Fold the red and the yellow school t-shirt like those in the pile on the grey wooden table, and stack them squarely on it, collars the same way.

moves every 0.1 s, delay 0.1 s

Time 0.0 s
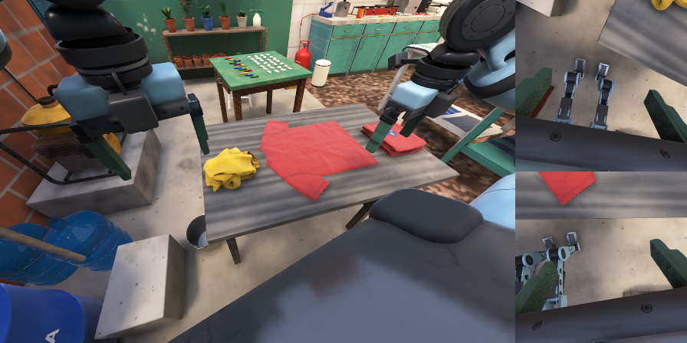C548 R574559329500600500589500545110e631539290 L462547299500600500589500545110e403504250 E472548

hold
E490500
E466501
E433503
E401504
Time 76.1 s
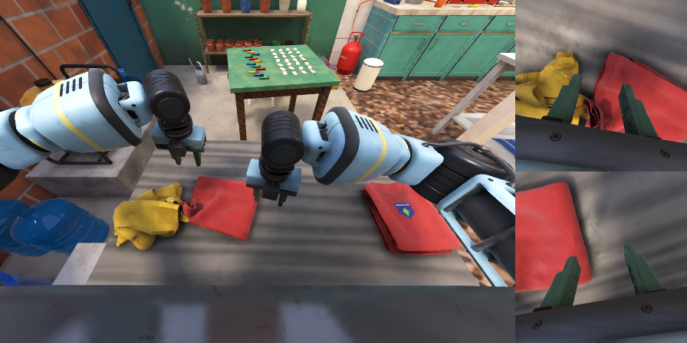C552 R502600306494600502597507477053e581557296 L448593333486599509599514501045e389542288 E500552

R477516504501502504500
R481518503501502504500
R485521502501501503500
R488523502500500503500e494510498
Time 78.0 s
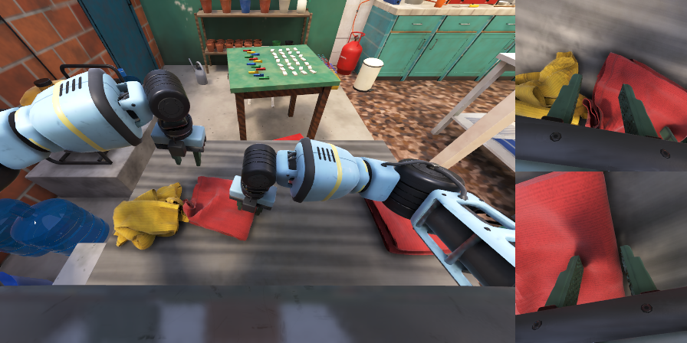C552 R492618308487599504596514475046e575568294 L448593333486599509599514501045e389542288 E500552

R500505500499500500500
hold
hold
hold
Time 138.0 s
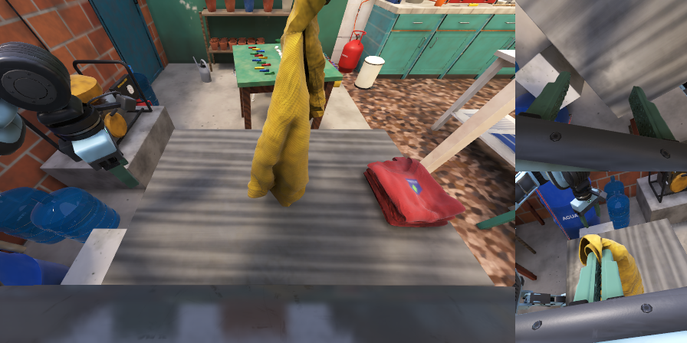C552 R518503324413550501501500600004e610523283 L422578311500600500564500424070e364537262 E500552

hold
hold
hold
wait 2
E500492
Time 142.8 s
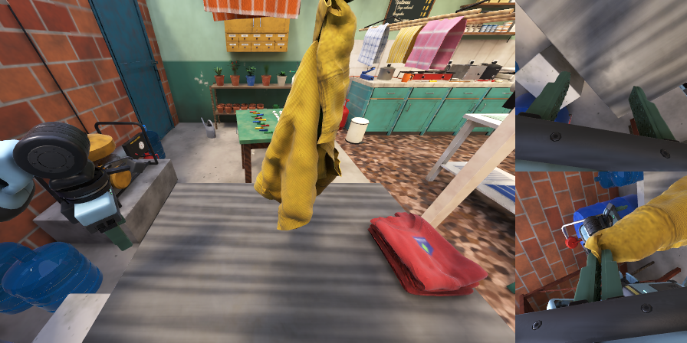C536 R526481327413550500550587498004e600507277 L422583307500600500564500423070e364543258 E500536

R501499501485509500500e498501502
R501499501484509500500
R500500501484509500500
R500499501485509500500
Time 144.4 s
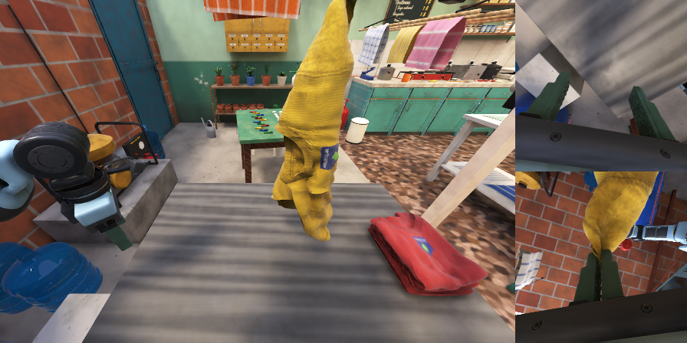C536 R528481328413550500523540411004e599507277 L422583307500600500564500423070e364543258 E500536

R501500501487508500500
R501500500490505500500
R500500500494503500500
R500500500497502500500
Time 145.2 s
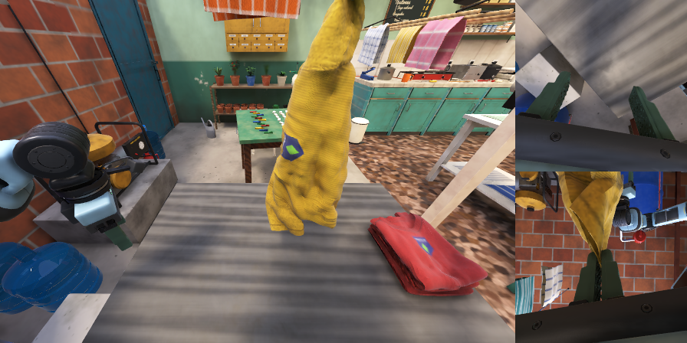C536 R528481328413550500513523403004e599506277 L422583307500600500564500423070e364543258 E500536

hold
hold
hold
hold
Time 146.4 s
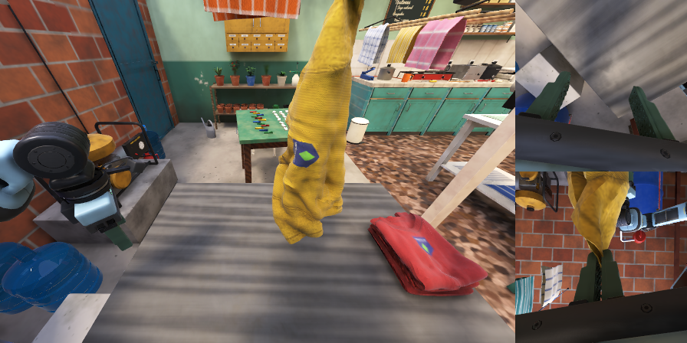C536 R528481328413550500513523403004e599506277 L422583307500600500564500423070e364543258 E500536

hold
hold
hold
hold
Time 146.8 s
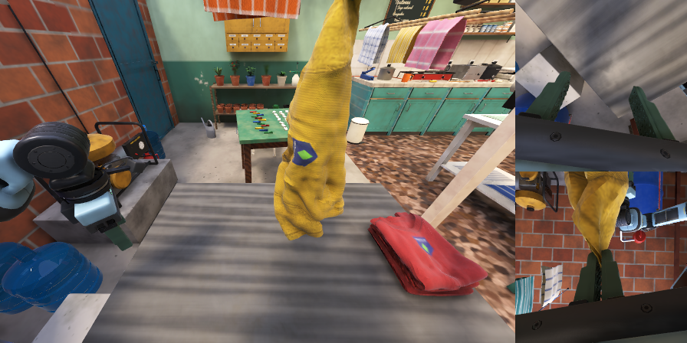C536 R528481328413550500513523403004e599506277 L422583307500600500564500423070e364543258 E500536

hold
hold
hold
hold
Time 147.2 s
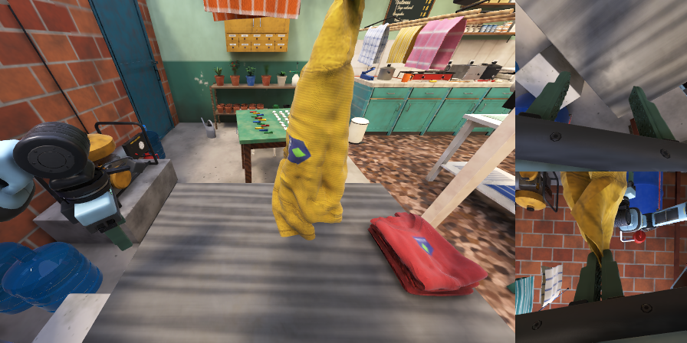C536 R528481328413550500513523403004e599506277 L422583307500600500564500423070e364543258 E500536

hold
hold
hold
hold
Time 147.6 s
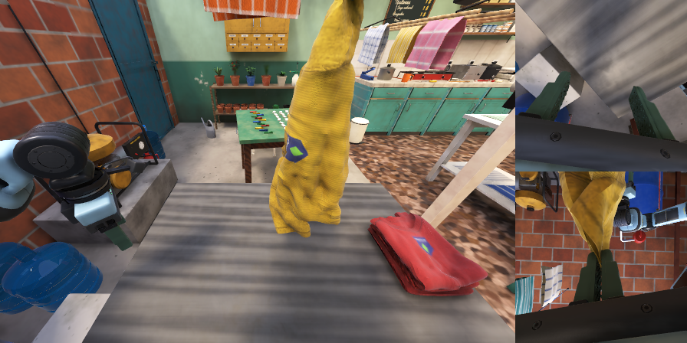C536 R528481328413550500513523403004e599506277 L422583307500600500564500423070e364543258 E500536

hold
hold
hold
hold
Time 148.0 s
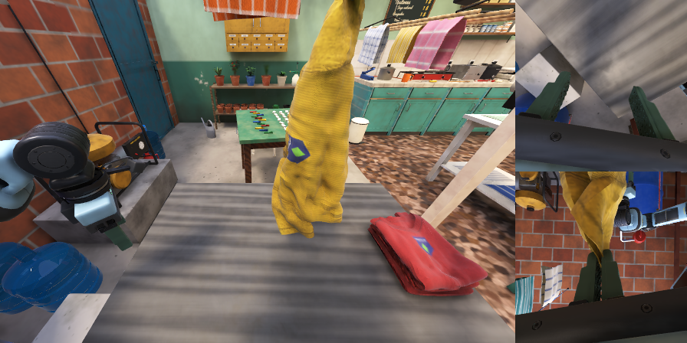C536 R528481328413550500513523403004e599506277 L422583307500600500564500423070e364543258 E500536

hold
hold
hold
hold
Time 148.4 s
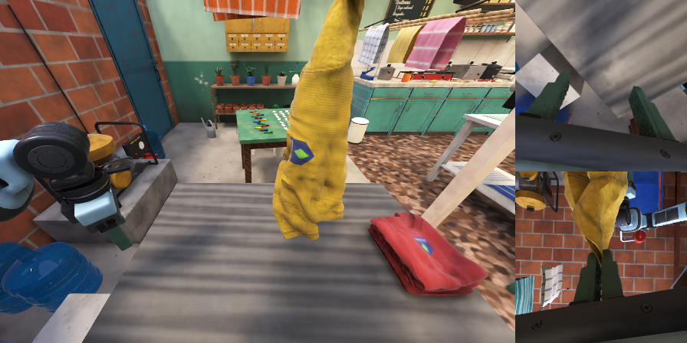C536 R528481328413550500513523403004e599506277 L422583307500600500564500423070e364543258 E500536

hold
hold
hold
L502501501500502499500
L504501503501505497503
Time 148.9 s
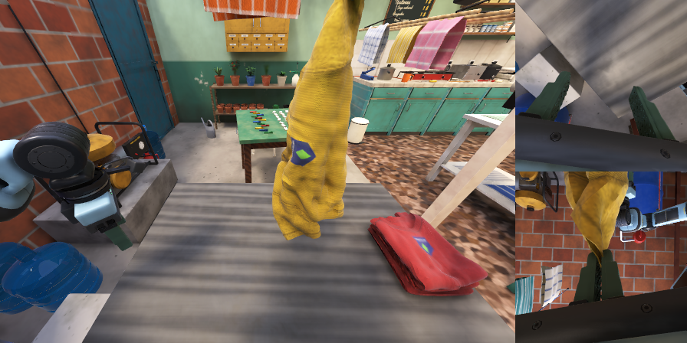C536 R528481328413550500513523403004e599506277 L422583307500600500564500423070e364543258 E500536

L508502506503507495500
L510504507504509493500
L513505508504511492500
L515505509505512491503
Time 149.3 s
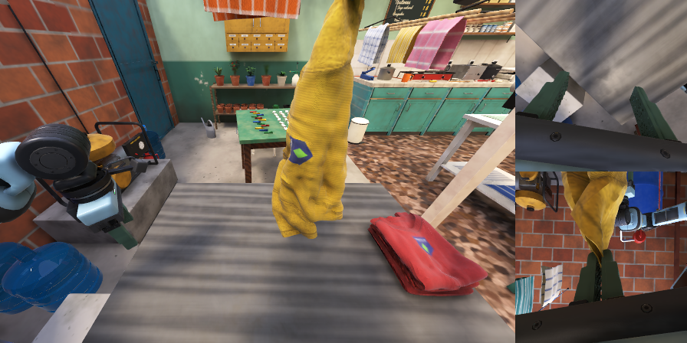C536 R528481328413550500513523403004e599506277 L425585309509600504555498416073e363545257 E500536

L518506509505512491500
L518506509505512491500
L520506509505513490500
L520507509505512490503e501504501
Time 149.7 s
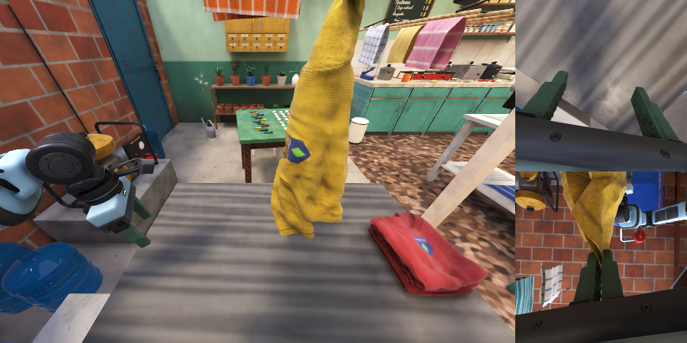C536 R528481328413550500513523403004e599506277 L433587313523597508538498408076e364548258 E500536

L521507508505511490500
L522507508504511489500
L523508508503510487500
L524508509502508486500
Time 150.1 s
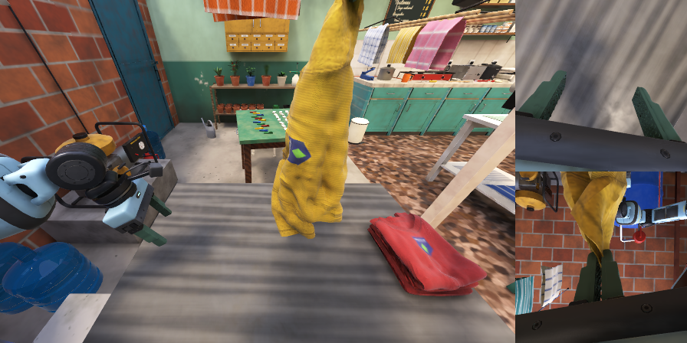C536 R528481328414550500513523403004e600506277 L442591317540591508522499402079e365551260 E500536

L527508508502507485500
L528509508502507485500
L529509508502507485500
L530510507502507485500
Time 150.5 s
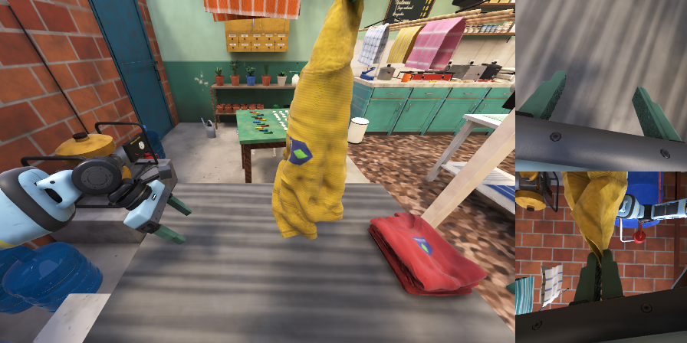C536 R528481328414550500513523403004e600506277 L454594320559580505510498401079e369558263 E500536

L528510507502506487500e510515509
L525508506502505488500
L519506505501504491500
L514504503501503494500
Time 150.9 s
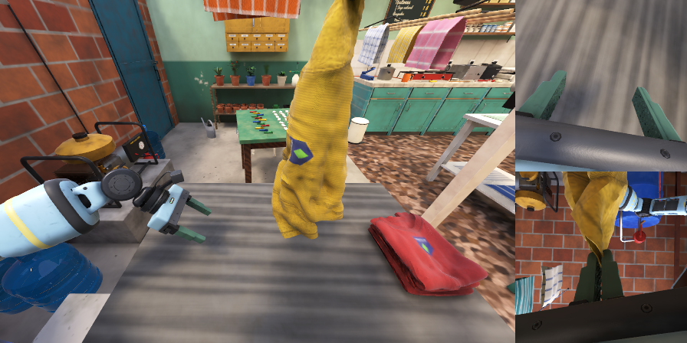C536 R528481328413550500513523403004e599506277 L466598322574568501501500400079e373564266 E500536

L507502501
L502501500500500499500
hold
hold
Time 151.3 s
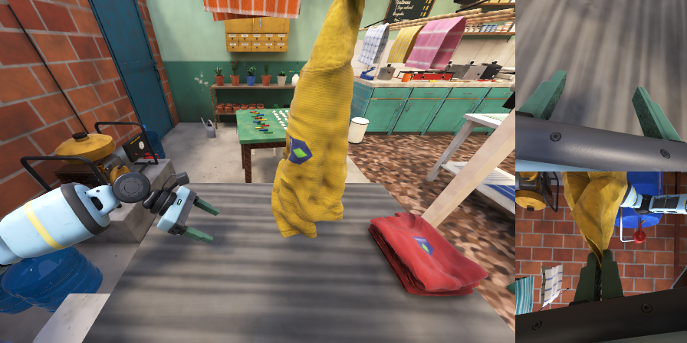C536 R528481328413550500513523403004e599506277 L468599323576565500500500400079e374566267 E500536

L503498499499500498500
L507497497497500495497
L512495495495499492500
L516494494493499490500
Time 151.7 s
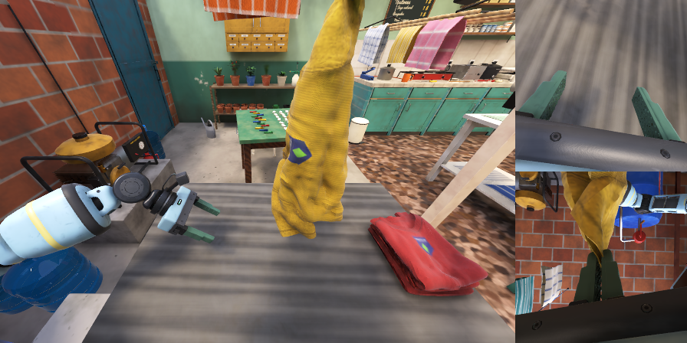C536 R528481328413550500513523403004e599506277 L470598322579561498500497400076e375567267 E500536

L520493493492499488500
L523493493491498487497
L526493493491498486500e508514501
L527493492491498486500
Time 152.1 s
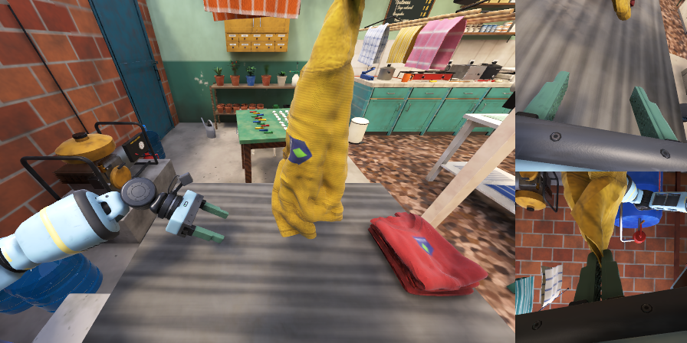C536 R528481328413550500513523403004e599506277 L479595319589545494501484401073e378573267 E500536

L528495492490498486500
L529496493491498487497
L531497494491497488500
L532497494491496488500e515518501
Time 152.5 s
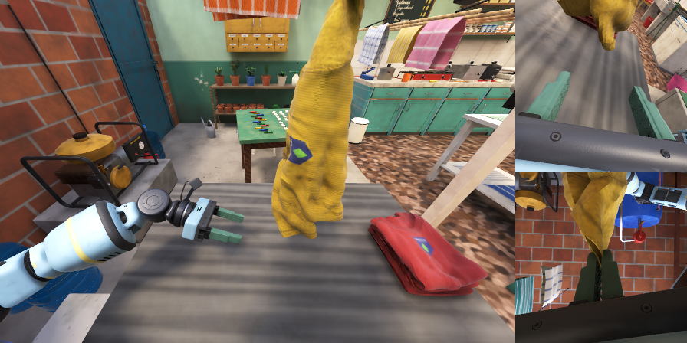C536 R528481328414550500513523403004e600506277 L491592316596526491499471404070e384581268 E500536

L531498494492496489500
L528498495493496491500
L522499496494497494500
L515499497496498496500
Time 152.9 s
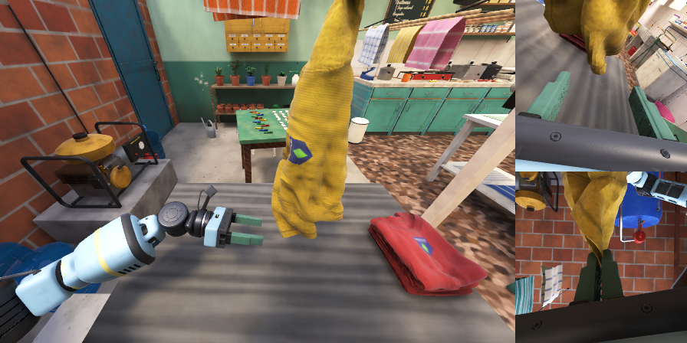C536 R528481328414550500513523403004e599506277 L504592314599511495499460408070e390588268 E500536

L508500498
L502500500500500499500
hold
hold
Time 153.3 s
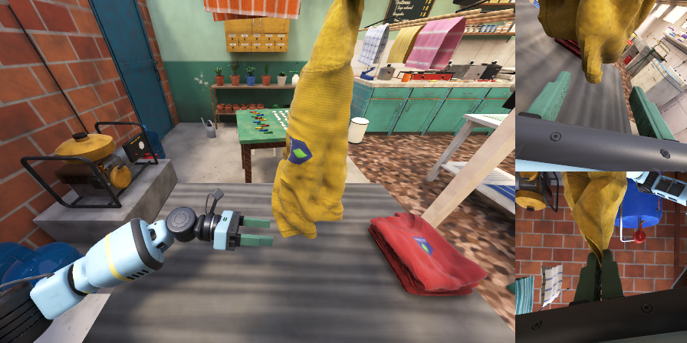C536 R528481328413550500513523403004e600506277 L507592314600508495499458409070e392590268 E500536

L506500500500500500497
L513500500500500500494
L520500500
L523500500500500500492
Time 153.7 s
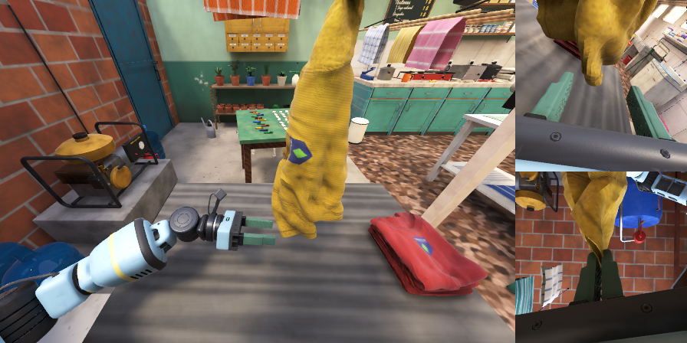C536 R528481328413550500513523403004e600506277 L510592314600508495499458409064e395590270 E500536

L524500500e516499512
L524500500500500500484e515498511
L519500499e513499508
L513501499e509500505
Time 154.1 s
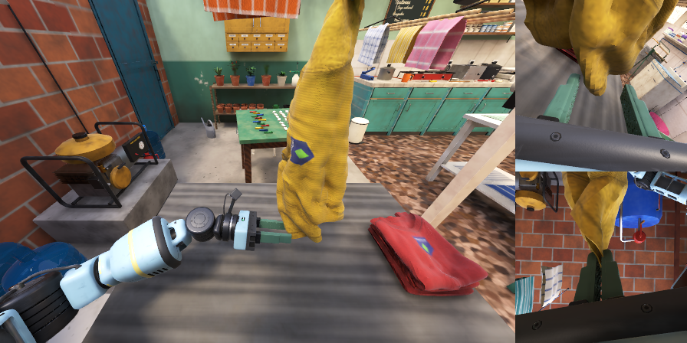C536 R528481328414550500513523403004e599506277 L520591313600507495499458409040e402590274 E500536

hold
hold
hold
L500500500500500500478
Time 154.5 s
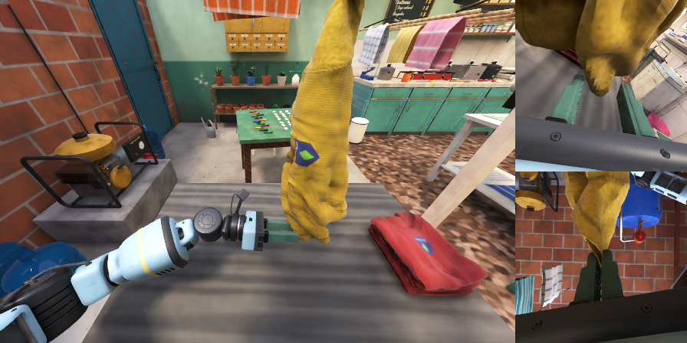C536 R528481328413550500513523403004e599506277 L523592313600508495499458409040e403590275 E500536

L501500500
hold
hold
hold
